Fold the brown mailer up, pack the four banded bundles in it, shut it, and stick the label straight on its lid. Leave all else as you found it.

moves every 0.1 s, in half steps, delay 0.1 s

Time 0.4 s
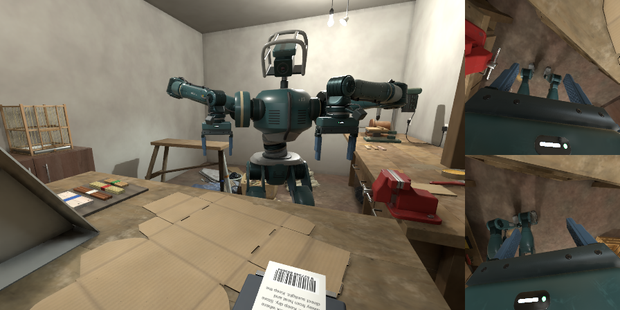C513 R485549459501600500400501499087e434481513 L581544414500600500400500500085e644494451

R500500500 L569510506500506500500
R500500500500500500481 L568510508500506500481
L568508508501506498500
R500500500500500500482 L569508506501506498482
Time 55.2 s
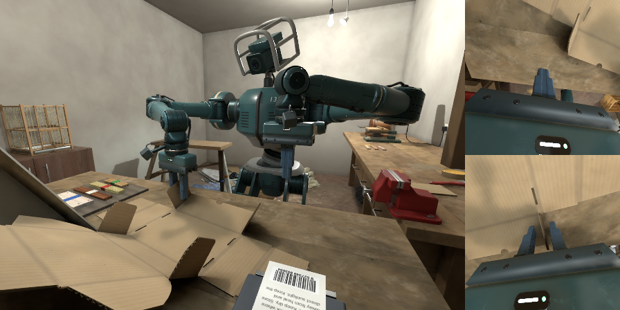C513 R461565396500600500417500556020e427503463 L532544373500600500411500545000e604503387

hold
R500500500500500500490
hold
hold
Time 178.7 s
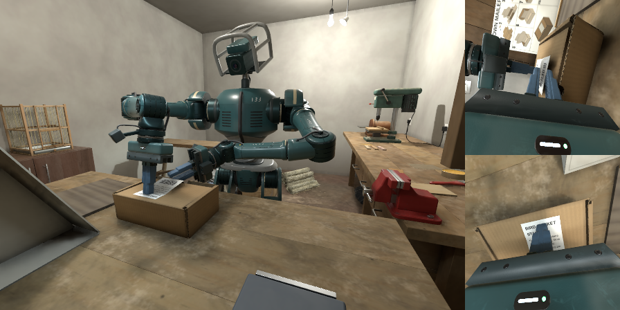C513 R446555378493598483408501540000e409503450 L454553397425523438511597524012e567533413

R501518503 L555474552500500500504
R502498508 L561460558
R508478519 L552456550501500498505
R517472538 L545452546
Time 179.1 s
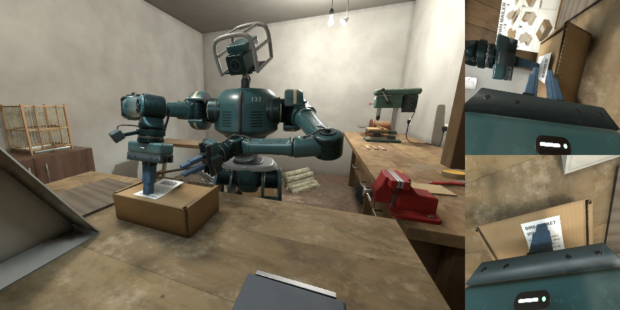C513 R447555379493599484408500540000e408502451 L464547406425523438511597524020e575530412

R523484551 L542454544
R517522538 L526472527
R507546516 L510490511
R502538501
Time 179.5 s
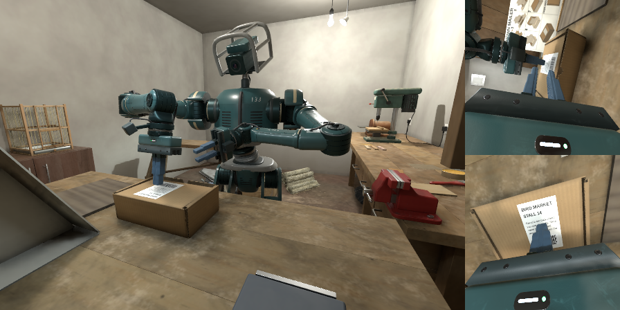C513 R450555387493598484408500540000e405503454 L470540414425524438511596524020e577527412

R502516501
R505496508
R509478517
R518472536
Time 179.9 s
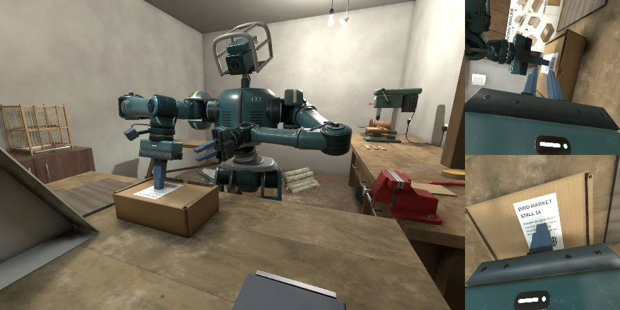C513 R451555388493599484408500540000e405502454 L470540414425524438511596524020e577527412

R523486551e486482515
R515522537e489502510
R505544515e496514502
R501538503e498516499 Le499492497
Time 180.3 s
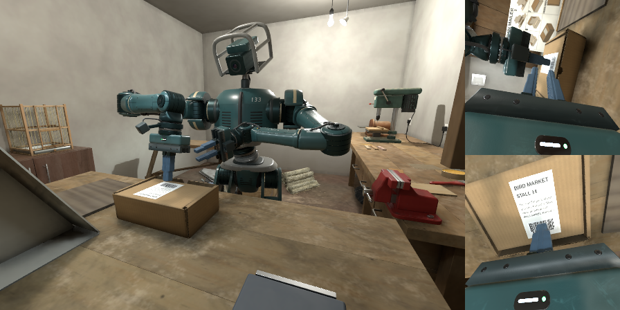C513 R454555396493598484408500540000e403501456 L470540414425524438511596524020e577528412

hold
hold
L499504497500500500500
L499502497
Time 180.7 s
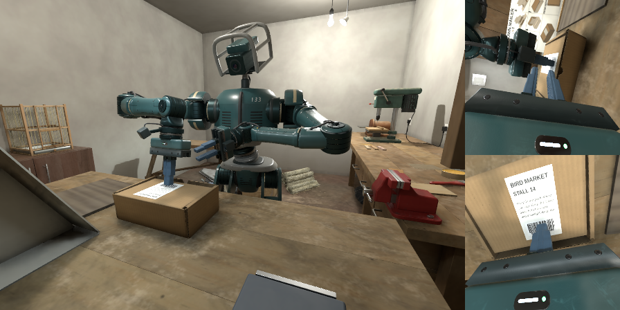C513 R454556396493598483408500540000e402501456 L470540414425524438511597524020e577527412

hold
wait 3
L498500496
hold
hold
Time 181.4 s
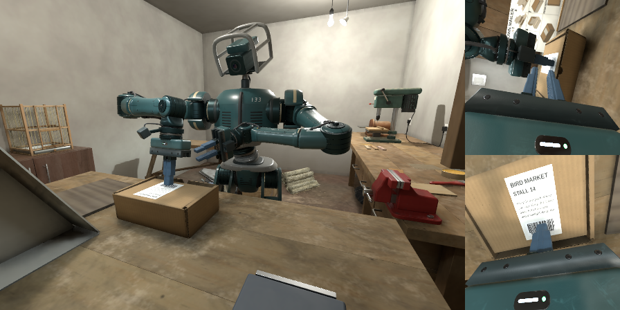C513 R454556396493598483408500540000e402501456 L470540414425524438511597524020e577527412

hold
R500484500503500499514 L506492506500500500510
R498452503503500499528 L513482513500500500520
R493426512 L517474515
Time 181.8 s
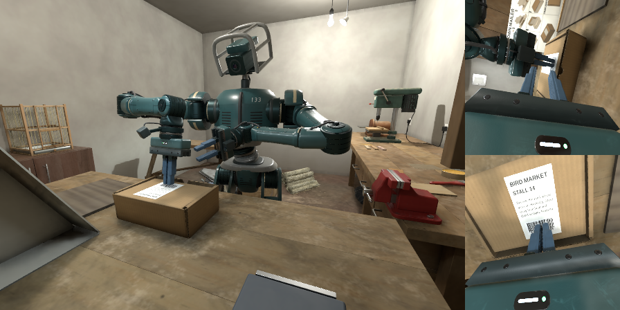C513 R454552396493599485408500540013e403500456 L471538415425524438511597524035e578526412

R486426531498500499529 L517474517500500500515
R478438545 L516476516
R473446556500500500525 L516476516500500500511
R472450562 L516474516
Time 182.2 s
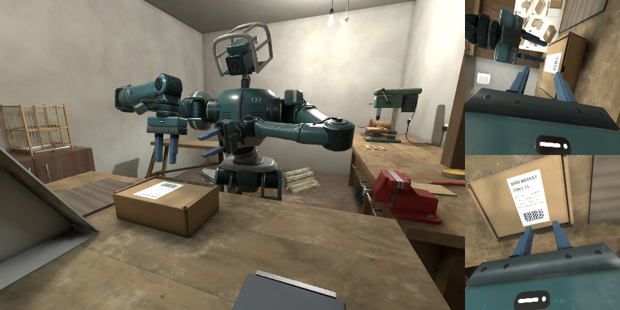C513 R450538405494598484408501540049e397494463 L475533418425524438511597524059e579523411

R471448564502500501521 L516476516500500500511
R468450565 L516476516
R471454560 L515478514
R484472539 L509486508
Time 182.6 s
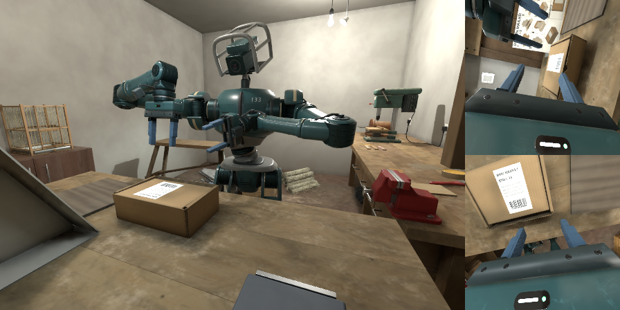C513 R444529416493598484408500540070e392492471 L478528421425523438511597523070e579521411

R493488515
L500500500
L500500500
hold
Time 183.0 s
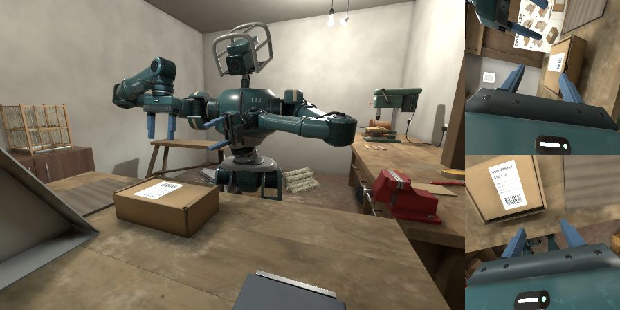C513 R443527420493599484408500540070e390491475 L479527422425524438511597524070e579520411

hold
hold
hold
hold
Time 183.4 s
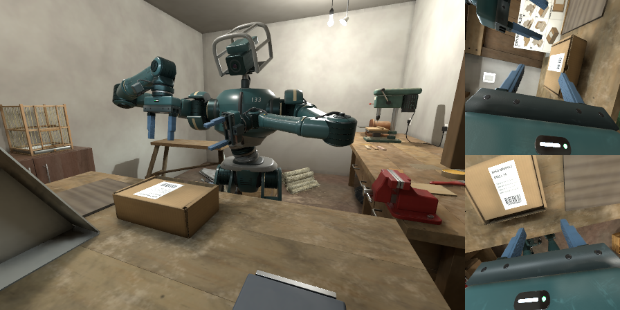C513 R443527420493599484408500540070e390491475 L479527422425524438511597524070e579520411

hold
hold
hold
hold
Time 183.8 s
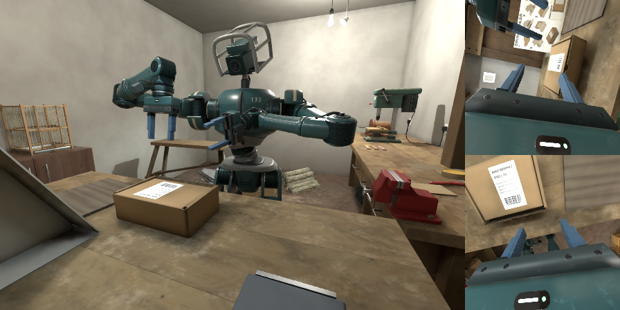C513 R443527420493599484408500540070e390491475 L479527422425524438511597524070e579520411

done
